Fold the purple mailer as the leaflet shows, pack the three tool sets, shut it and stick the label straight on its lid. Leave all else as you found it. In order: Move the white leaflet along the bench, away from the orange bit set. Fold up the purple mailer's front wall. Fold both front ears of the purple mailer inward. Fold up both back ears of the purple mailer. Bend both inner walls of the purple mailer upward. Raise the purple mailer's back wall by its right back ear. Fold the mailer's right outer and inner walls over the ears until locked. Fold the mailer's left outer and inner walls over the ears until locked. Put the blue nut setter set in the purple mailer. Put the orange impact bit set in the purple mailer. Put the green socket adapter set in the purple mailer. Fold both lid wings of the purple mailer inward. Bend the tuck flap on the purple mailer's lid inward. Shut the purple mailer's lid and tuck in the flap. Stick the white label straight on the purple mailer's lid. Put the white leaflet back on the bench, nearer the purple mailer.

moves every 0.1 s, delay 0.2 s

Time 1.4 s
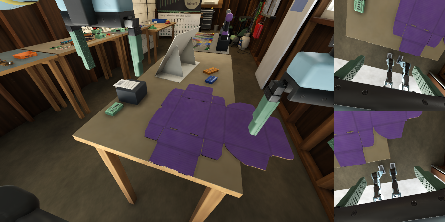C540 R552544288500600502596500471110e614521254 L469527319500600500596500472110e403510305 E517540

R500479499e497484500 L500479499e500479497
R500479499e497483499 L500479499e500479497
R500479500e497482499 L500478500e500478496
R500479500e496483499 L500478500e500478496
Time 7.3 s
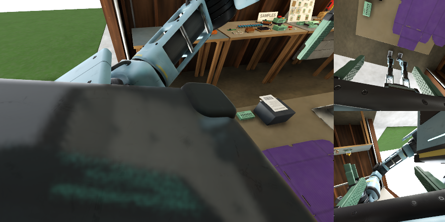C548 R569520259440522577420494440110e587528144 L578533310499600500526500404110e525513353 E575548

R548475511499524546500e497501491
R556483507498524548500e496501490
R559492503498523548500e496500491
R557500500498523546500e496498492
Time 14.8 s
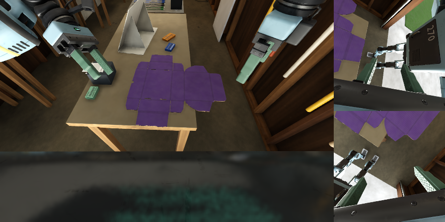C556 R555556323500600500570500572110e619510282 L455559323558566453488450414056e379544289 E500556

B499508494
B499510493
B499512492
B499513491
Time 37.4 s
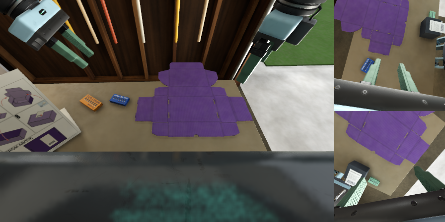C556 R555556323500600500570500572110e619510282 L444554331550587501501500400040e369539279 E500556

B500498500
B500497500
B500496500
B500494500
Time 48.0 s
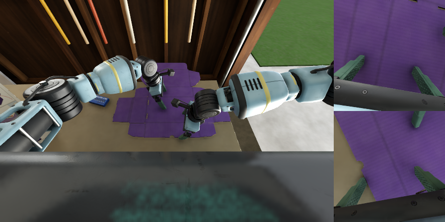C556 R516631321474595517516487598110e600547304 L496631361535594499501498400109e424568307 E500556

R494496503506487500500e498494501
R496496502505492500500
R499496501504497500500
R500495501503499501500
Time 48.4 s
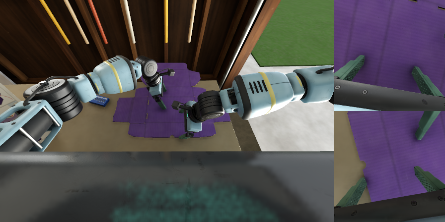C556 R514630322468593520499479598110e601545304 L496632361535594499501498400109e424568307 E500556

R501494502503500501500
R501494503502501500500
R501494503502501500500
R500495503
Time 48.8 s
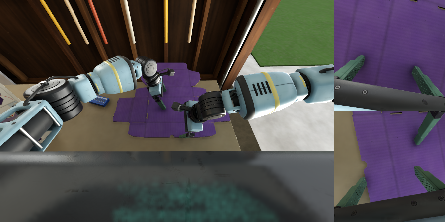C556 R514628322467591523496474597110e602545304 L496632361535594499501498400109e424568307 E500556

R500496504
R500495505499500499500
R499493506498500497500
R499493507496501494500
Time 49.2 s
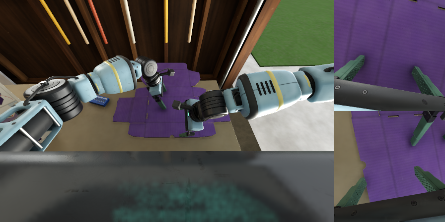C556 R514625323467591526498472596110e602544303 L496632361535594499501498400109e424568307 E500556

R500493508494502491500
R500493511493503489500
R500494512492503487500
R500496513490503486500e468486511
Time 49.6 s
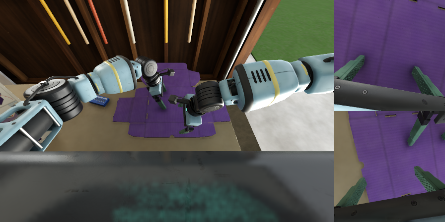C556 R514622325473594522497476597110e597539306 L496632361535594499501498400109e424568308 E500556

R500497513490503487500
R500498510493502492500
R500500504497501497500
hold
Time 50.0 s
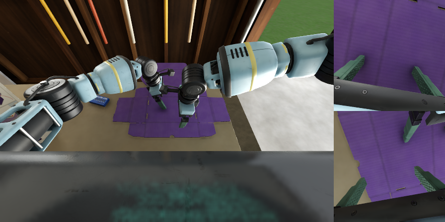C556 R514620329493599511498489599110e585533310 L496632361535594499501498400109e424568308 E500556

hold
hold
hold
R501501503
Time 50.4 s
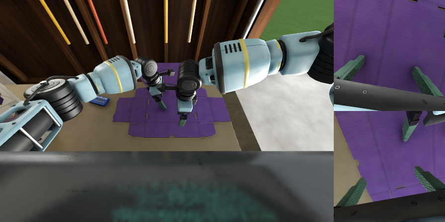C556 R514619331498600507499493600110e583533311 L496632361535594499501498400109e424568307 E500556

R501502504
hold
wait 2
R502512485499505498500
R505523470498510496500
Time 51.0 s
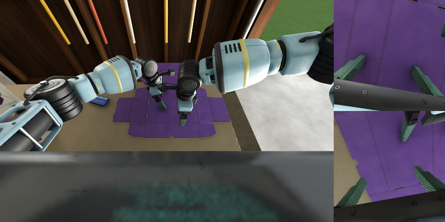C556 R514619331498600507499493600110e583534311 L496632361535594499501498400109e424568307 E500556

R506526468498511496500
R505524476499509497500
R503521487499505498500e494509502
R501517498e495507502
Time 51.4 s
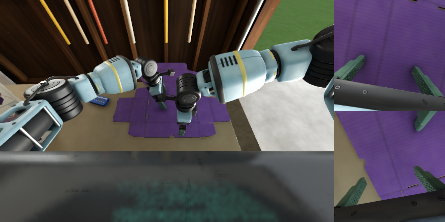C556 R516626321503600506510494599110e582537311 L496632361535594499501498400109e424568308 E500556

R500511505
R500508508
R500504510
R500502511
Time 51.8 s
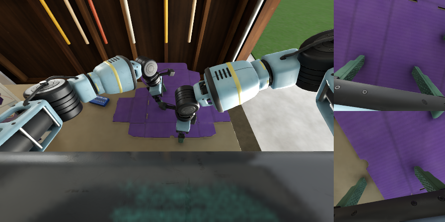C556 R516633318505600505514494599110e580540312 L496631361535594499501498400109e424568307 E500556

R500502510
hold
hold
R500500507503501502500
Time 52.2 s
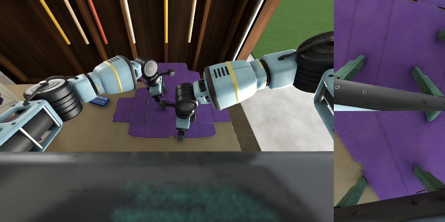C556 R516634321505600504514496599110e580541312 L496632361535594499501498400109e424568307 E500556

R500499510504501504500
R500499509505500507500
R501497509505501509500
R502497509506501512500
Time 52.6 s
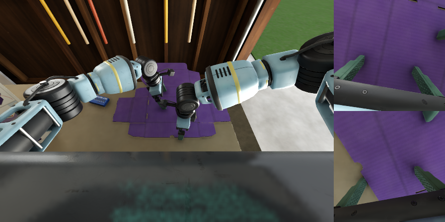C556 R516634321502600505514495599110e582541312 L496631361535594499501498400109e424568308 E500556

R502497508507501514500
R501496508507501516500
R501496508508499515500e529505487
R498496508507495510500e516500492
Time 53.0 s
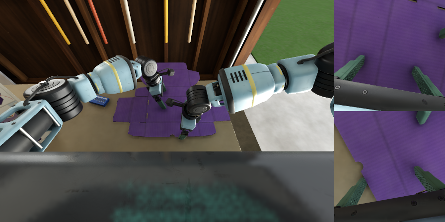C556 R517633322486598511515491598110e592542308 L496631361535594499501499400109e424568308 E500556

R496496508507491503500
R494495508507488500500
R494495507507488500500
R496494507507492501500
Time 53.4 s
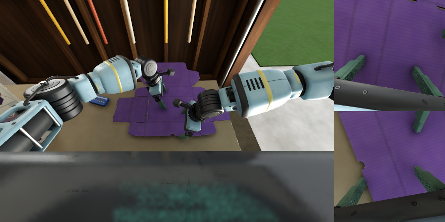C556 R515631322470594517509485598110e599543305 L496632361535594499501499400109e424568308 E500556

R498494506506497501500
R500493507505500501500
R501492507504501501500
R501492507504501500500
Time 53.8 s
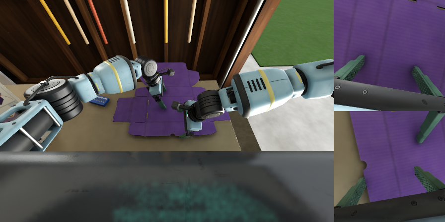C556 R514629322468592520496477597110e599542305 L496632361535594499501498400109e424568308 E500556

R501492507504501500500
R500493508
R500493509
R500492510501500499500
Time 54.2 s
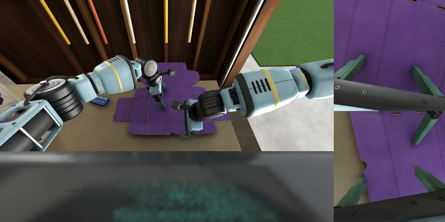C556 R514627323467591524497473596110e600541305 L496632361535594499502498400109e424568308 E500556

R499491511500500498500
R499491513498502495500
R500491515496503492500
R499492516495504489500
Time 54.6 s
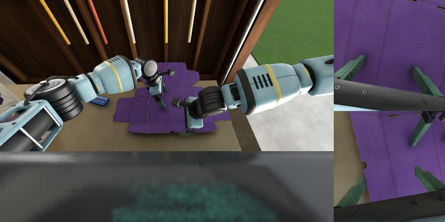C556 R514624324469592523496474597110e599539305 L496632361535594499502499400109e424568308 E500556

R499493518494504487500e470483511
R499495519493504486500
R500496519492504487500
R500498514495503492500
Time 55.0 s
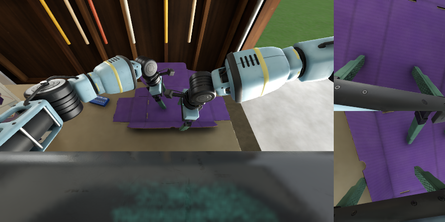C556 R514620328485598514496485599110e590532308 L496632361535594499502499400109e424568308 E500556

hold
R500501505
R500500505502501500500
R500500508
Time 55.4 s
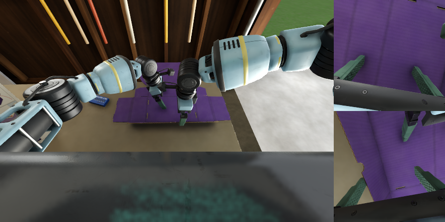C556 R514619331498600505498495600110e582530310 L496631361535594499502498400109e424568307 E500556

R499497522502500499500
R499495539501500498500
R500500545e485506504
R500509542501501500500e485511504
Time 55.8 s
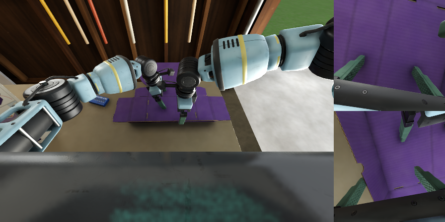C556 R514619333498600506498494600110e581530311 L496631361535594499502499400109e424568307 E500556

R501518535e486516504
R501523528
R501525520
R501526514
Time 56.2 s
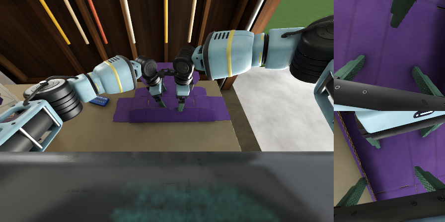C556 R514621351500600506499494600110e575535312 L496631361535594499502498400109e424568307 E500556

R501528513
R501529511
R502529510
R502529509
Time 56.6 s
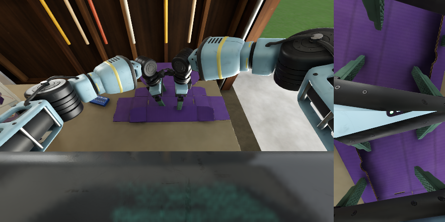C556 R513626356500600502498498600110e571541314 L496632362535594499501499400108e424568308 E500556

R502527508
R502522506
R502505502
R501485494e513477498
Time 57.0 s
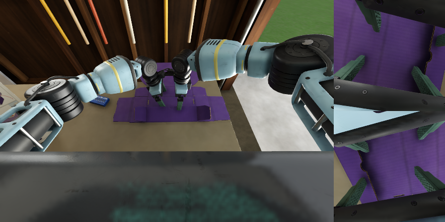C556 R513628356500600499498501600110e569544314 L496632362535594499501498400108e424568308 E500556

R501474483 L500515498502500501500
R501467475
R500472473
R500475477
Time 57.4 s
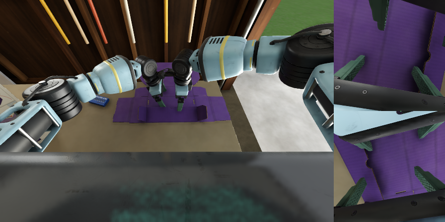C556 R514623352500600505499495600110e574537312 L496631361535594499501499400109e423568307 E500556

R500476480
R500479482e507481495
R500488489
hold
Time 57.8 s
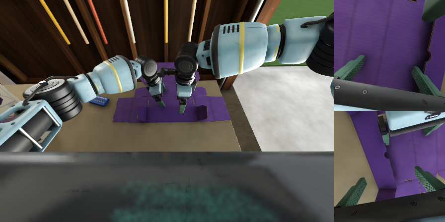C556 R514611341500600508499492600110e580528310 L496631361535594499502499400109e424568307 E500556

hold
hold
hold
hold
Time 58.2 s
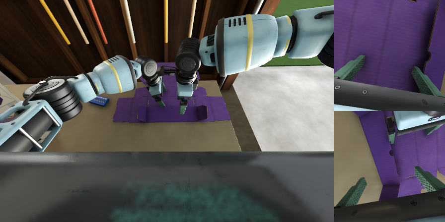C556 R514608338500600508499492600110e581524309 L496631361535594499502499400109e424568307 E500556

hold
R500502500
hold
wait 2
L500508499502500501460
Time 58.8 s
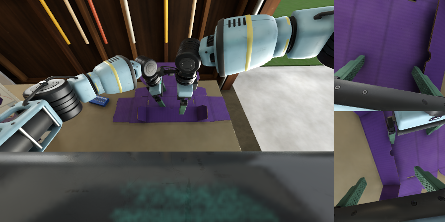C556 R514608338500600507499493600110e581525310 L496631361535594499502499400109e424568307 E500556

L500498500502500501460
L499482501502500501460
L497465501502500501460
L492459494501499506460
L489462486500499511470e492470505
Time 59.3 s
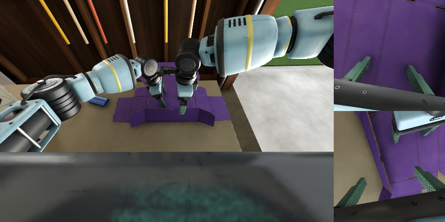C556 R514608338500600507499493600110e581524309 L496628360534594500501499400076e422566307 E500556

L487462483500499513500
L487466484499499512500
L492481489499500508500
L497494496
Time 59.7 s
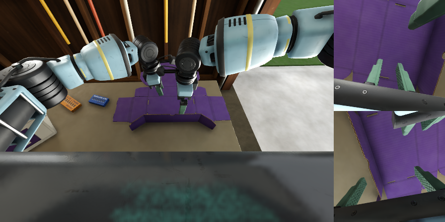C556 R514608338500600507499493600110e581524309 L491611356521598501502501400032e418554309 E500556

hold
hold
hold
hold
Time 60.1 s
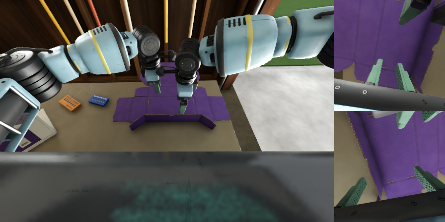C556 R514608338500600507499493600110e581524309 L489605353514599501502500400032e418550310 E500556

L500502499
L500503499
L500503500
hold
hold
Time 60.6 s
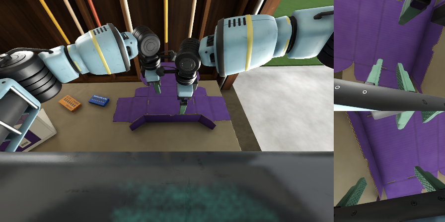C556 R514608338500600507499493600110e581524309 L489606353514599501502500400032e418551310 E500556

hold
R509494496495505496460 L489496486499494511500
R519489491492511493460 L478493471497487522500
R530494484493517489460 L473496460497482523500e498485501
R539506477495521486460 L472505454497479518500e490493498
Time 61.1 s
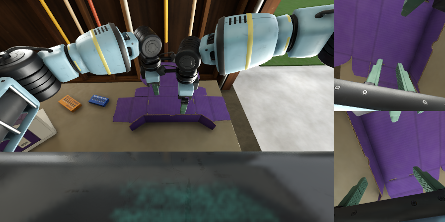C556 R516606337504600503504497600098e581524309 L486605349504600500508500400032e418550309 E500556

R541511475497523485460 L470510452497477515500e485500497
R540509476498523485470 L470509453497477515500
R541510475497523485500e508497497 L471510452497477515500e488499497
R538508476498522486500e507496496 L474508455498479514500e490492497
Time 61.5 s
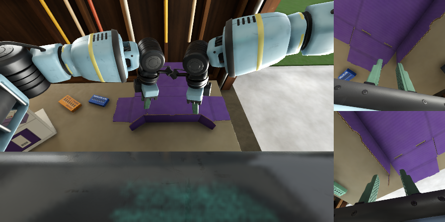C556 R530607329520598495530499595047e584521307 L476606333481598494534501406032e415546309 E500556

R524506484499514491500 L483505471498486509500e494493498
L493502489
L499501498
hold
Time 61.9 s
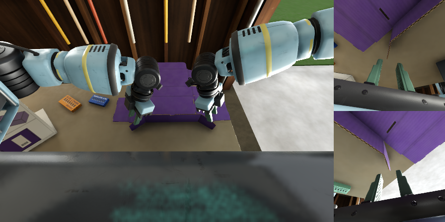C556 R545611320535592485556493582032e587519306 L465609316466592483558507419032e410544308 E500556

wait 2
R500500500 L500500500
R500499499 L500499500
hold
L500500500
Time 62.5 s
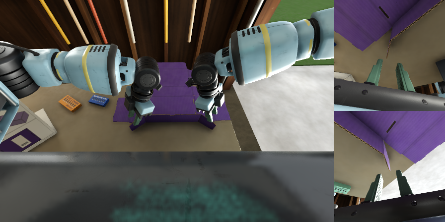C556 R545611320535592484556493583032e587520306 L465609315465592483558507419032e411544308 E500556

hold
hold
R502507499 L497507499500501500500
R506516498500501500500 L494516497500502500500
R512531495e511527502 L488530494
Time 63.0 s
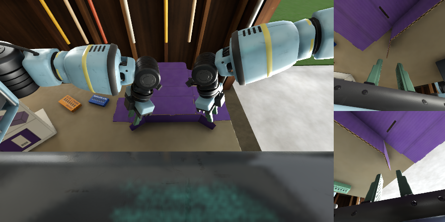C556 R545610320535592484556493583032e588519306 L465609315465592483558506419032e411544308 E500556

R515539494e513533502 L485538493
R511529495 L489528495
R503510498 L496510498
L500500500501500500500
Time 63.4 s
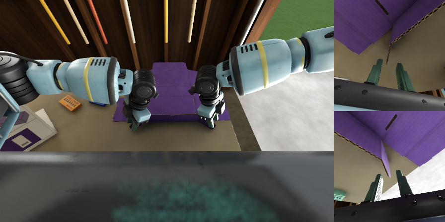C556 R549622318535592484557493582032e591529307 L461621313465592483557506418032e407550307 E500556

hold
R500500500500500500468 L500500500500500500468
hold
hold
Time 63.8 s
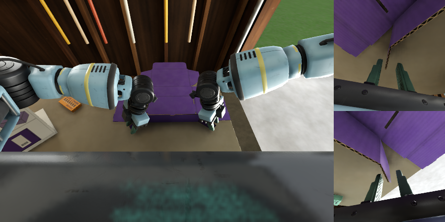C556 R550624317535592484556493582032e592530307 L460623313465592484557507418032e407551306 E500556

R500500500
hold
hold
hold
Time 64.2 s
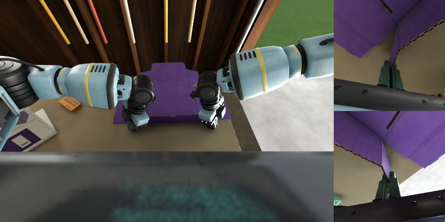C556 R550624317535592484557493582003e592530307 L460623313465592483557507418003e407551306 E500556

hold
R505499512499477499500e503507500 L496499512500523502500
R510498525500455497500 L491498525500545504500
R507498531500446496500 L495498531499554504500e507484504
R501498533500445496500e502501499 L501498533499555504500e506482503
R493498533500444496500 L508498532499556504500e504483502
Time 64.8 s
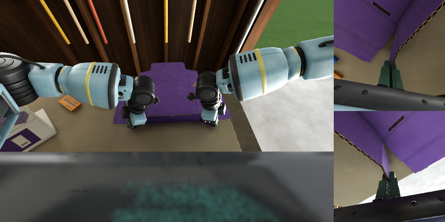C556 R552624321540592492537492592002e592531307 L458622316460591491538508408002e408549307 E500556

R487499531500444497500e509504497 L514498530500556504500e501485501
R481499527500444497500e509503497 L520499526500555504500e500486500
R476499523500444496500e513507495 L524499523500555505500e499487499
R471499519500444496500e512504495 L528499518500555505500e498487499
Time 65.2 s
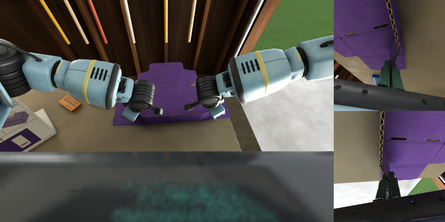C556 R551622336537588529450493586002e593531306 L459621331462588528452507413002e410541308 E500556

R469500513501445496500e514506494 L530500513500555505500e497487498
R467500507501446496500e512503495 L531500507500554505500e496487498
R466500501501445496500e507495496 L532500501500554505500e497487498
R467501494500445496500e502487497 L531501494500554505500e497486498
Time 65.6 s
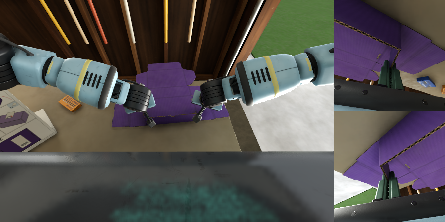C556 R541622344514587547406498533002e598533305 L469621339485587547407503465002e409536307 E500556

R469501488501445496500e496481499 L529501488500554505500
R473501482501445496500 L526502482500554505500
R478501479501449496500 L521502480500550505500
R487501485500467497500 L511502486500532504500
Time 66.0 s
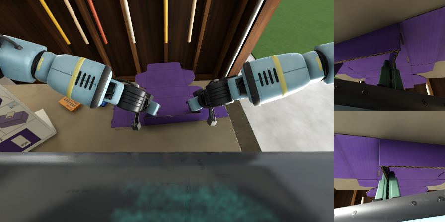C556 R528622343480587545411503455002e599528303 L482621338518587546409496542002e408530306 E500556

R496501494e494494501 L502501496500510502500e499500499
R506500506499514500500e518521497 L492500508499483500500e487520499
R514500516499536502500e529540495 L485499517500463498500e486526500
R523500520499548503500e524540495 L479499518501452496500e492524501
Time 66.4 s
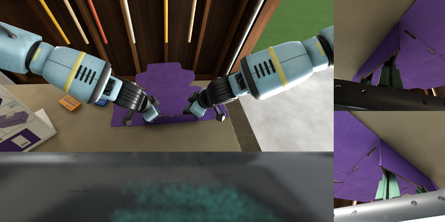C556 R520623335462588527453507412002e593520304 L490621332537588530448493585003e410524306 E500556

R528499518500552504500 L474499516501449496500e498519502
R531500513500554504500 L470499513501446495500e501517502
R531500507500554504500 L468500507501447495500e503515502
R523500503500539503500 L477500503501462497500
